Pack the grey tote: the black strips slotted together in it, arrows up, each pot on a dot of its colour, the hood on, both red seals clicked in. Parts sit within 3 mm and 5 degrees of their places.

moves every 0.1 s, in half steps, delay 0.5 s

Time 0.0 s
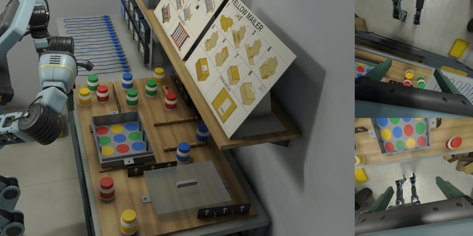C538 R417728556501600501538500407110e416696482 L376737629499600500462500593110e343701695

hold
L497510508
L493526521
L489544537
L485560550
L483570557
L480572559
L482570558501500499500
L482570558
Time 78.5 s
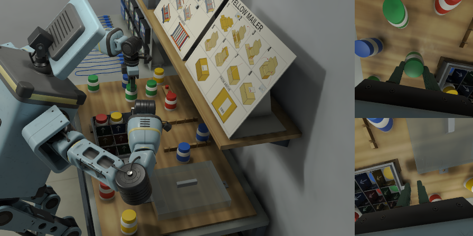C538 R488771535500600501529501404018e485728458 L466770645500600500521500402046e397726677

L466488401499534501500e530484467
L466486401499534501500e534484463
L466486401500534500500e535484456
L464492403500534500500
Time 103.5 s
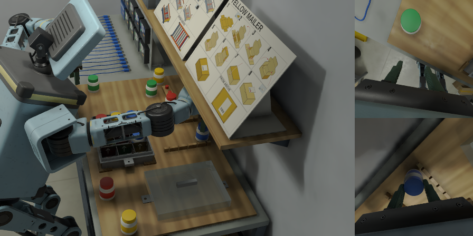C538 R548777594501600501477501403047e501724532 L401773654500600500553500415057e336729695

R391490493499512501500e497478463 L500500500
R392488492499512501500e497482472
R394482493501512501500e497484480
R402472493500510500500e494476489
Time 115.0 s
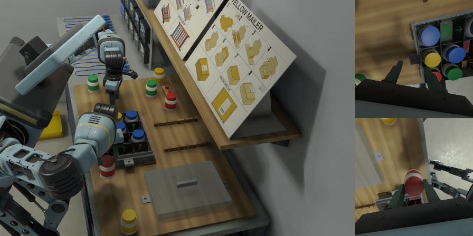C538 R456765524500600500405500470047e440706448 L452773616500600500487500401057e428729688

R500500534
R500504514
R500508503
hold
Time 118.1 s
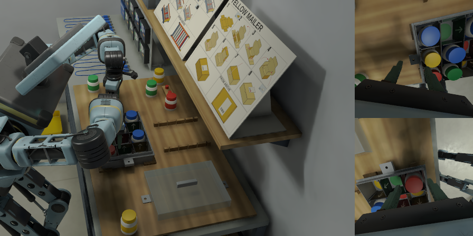C538 R455775547500600500405500470068e452707470 L452773616500600500487500401057e428729688

R529502405e456516428
R531500404
R531500407
R531502407
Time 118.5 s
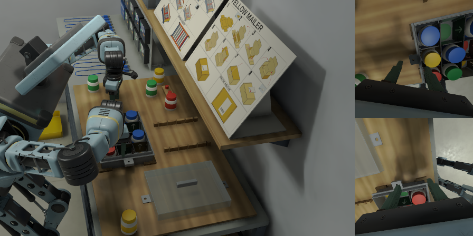C538 R461772527500600501405500470068e444708452 L452773616500600500487500401057e428729688

R531500407
R531500407e455512458
R531500407
R529498414
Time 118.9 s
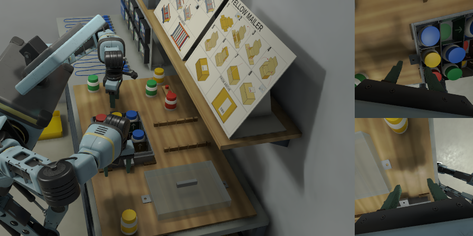C538 R468772506500600501405500470068e434713437 L452773616500600500487500401057e428729688

R524500428
R517502449
R510500467
R507498482
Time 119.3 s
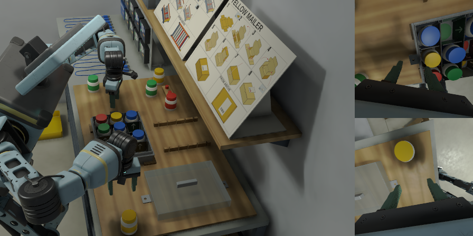C538 R475772486500600500405500470068e424716427 L452773616500600500487500401057e428729688

R504500490
R503500494501500499500
hold
hold
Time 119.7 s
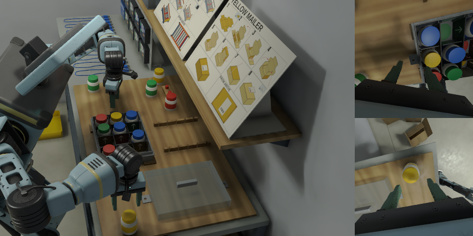C538 R479772473500600500405500470068e419719424 L452773616500600500487500401057e428729688

hold
R507520499
R511540494
R507544496e504506501
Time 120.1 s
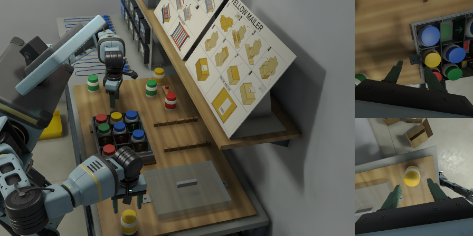C538 R480772472501600501405501470068e419719423 L452773616500600500487500401057e428729688

R503534500e504506501
R501522501e504508501
R500516500
hold
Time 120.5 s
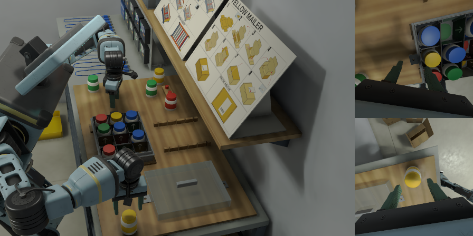C538 R481776471501600501405501470068e419721423 L452773616500600500487500401057e428729688

hold
R500500500500502500472
hold
hold
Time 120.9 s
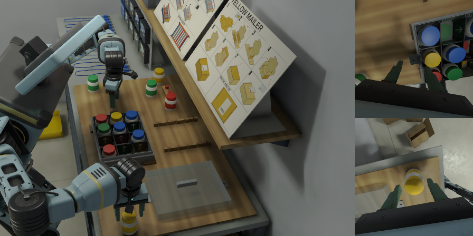C538 R481782471501600501405501470068e420722423 L452773616500600500487500401057e428729688

hold
hold
hold
R500476503500500500490
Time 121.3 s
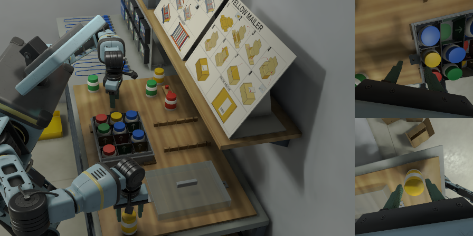C538 R481782471501600501404501471047e420722423 L452773616500600500487500401057e428729688

R500448508
R503430531
R504428558
R506444582e543460542
R509468596e551466551
R509484602e555474558
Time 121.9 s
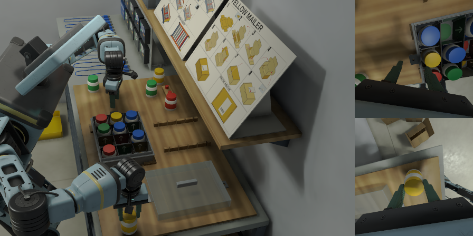C538 R481779472501600501404501471046e420721424 L452773616500600500487500401057e428729688

R507492603e555478563
R506494605
R507494603
R507496603
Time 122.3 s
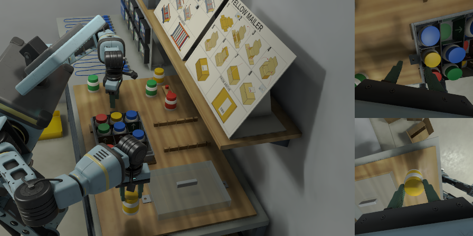C538 R482766486501600500404501471046e429713432 L452773616500600500487500401057e428729688

R507496606499500499500e546484585
R507496606e540484588
R507494603e533490583
R507494603e530494589
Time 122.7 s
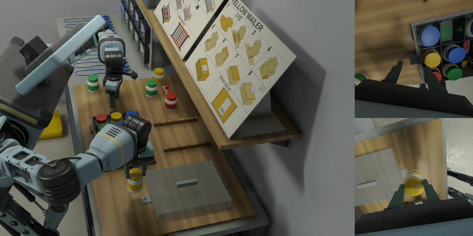C538 R484764509500600501404501471046e440709446 L452773616500600500487500401057e428729688

R507494600e524494592
R506496596
R505496581
R504498555
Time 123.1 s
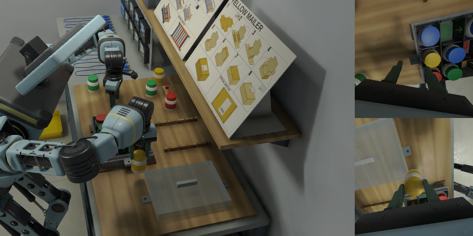C538 R485763532501600500404501471046e450707466 L452773616500600500487500401057e428729688

R503502531
R501506513
R500506503
R500506500
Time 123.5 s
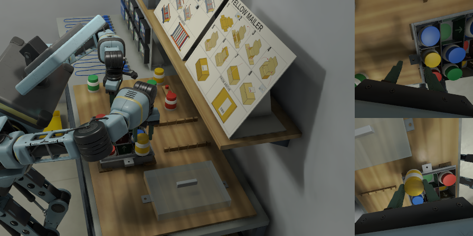C538 R487763553500600500404500471046e454706484 L452773616500600500487500401057e428729688

hold
hold
hold
R494512500
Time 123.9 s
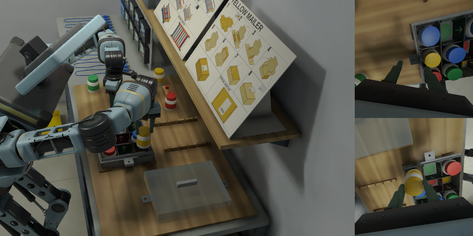C538 R487763559501600500404501471046e455707489 L452773616500600500487500401057e428729688

R487528501
R490536501
R497534500
R500544500
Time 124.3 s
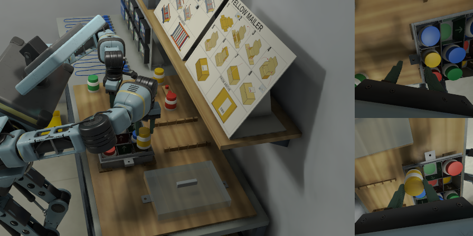C538 R487764560501600500404501471046e455708489 L452773616500600500487500401057e428729688

R500552500
R500544500
R500528500
R500516500e500502500
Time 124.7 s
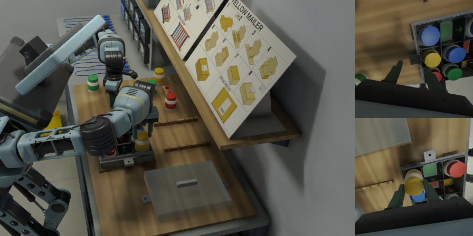C538 R485771560501600500404501471046e456711488 L452773616500600500487500401057e428729688

R499510499501500499511
R500506500
R500504500
hold
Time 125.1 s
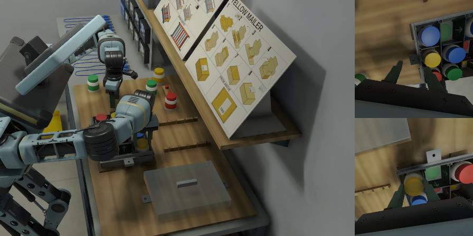C538 R486780560501600500404501471046e457715488 L452773616500600500487500401057e428729688

hold
hold
R500484500 L511500520500498500511
R500468497 L528500542500496500500
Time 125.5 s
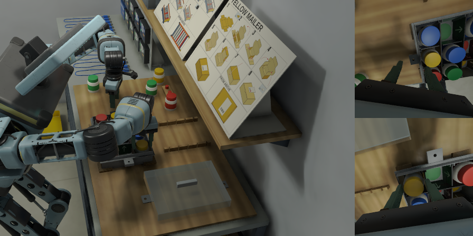C538 R486782560501600501404502471057e457715488 L452773616500600500487500401057e428729688

R496464493 L541502563500490500500
R489468483 L550502578500484500500
R479472462 L553500583500480500500
R467476439 L554500585500478500500
R457486421 L554500582501478499500
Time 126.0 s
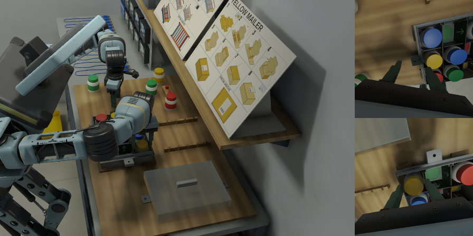C538 R485779559501600501404502471057e457714487 L455773620500600500488500401068e425730690

R450494411e470484408 L555500583501478499500e482496507
R447498408e463486407 L555502583500478500500
R447500408 L555502583501478499500
R447500408 L554502582501480499500
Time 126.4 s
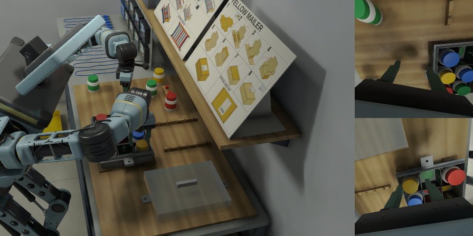C538 R481772551502600501404502471057e454710478 L466774638499600499502499400068e417732695

R449500407 L551500576501482499500
R449500407 L543500562500486500500
R447500408500500503500e432510415 L533500547
R447500408e425512420 L521500530501498499500
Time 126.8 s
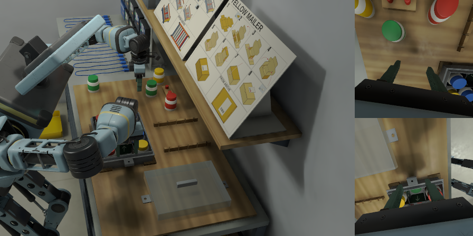C538 R470771532502600501404502471057e446707457 L478774656500600500519500402068e414732696

R449500410e421522424 L511500517
R453500417e422524437 L506500508
R459502431 L503500503
R472500452 L503500503
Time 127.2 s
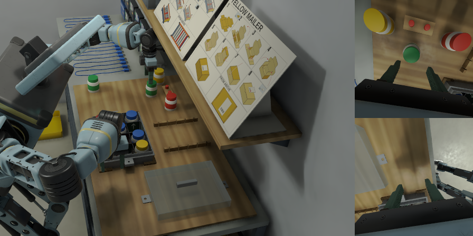C538 R459771511502600501404502471057e433710437 L487774671500600499529499404068e416732695

R484500470 L501500501
hold
R499500496
R500500500
